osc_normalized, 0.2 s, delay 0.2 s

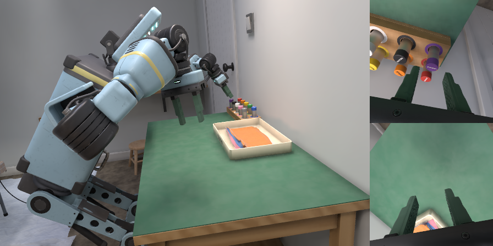R 398 -407 986, 14 -7 -99, -87 47 -16, 45. L 678 279 903, 48 3 -88, -5 100 0, 40. Base. Camera 331 -1109 1178, 7 96 -27, 99 -10 -11

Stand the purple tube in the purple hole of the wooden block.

[0.000, 0.000, 0.000, 0.000, 0.000, 0.000, 0.13, -0.047, 0.001, 0.048, 0.000, 0.000, 0.000, 0.28, 0.000, 0.000, 0.000]
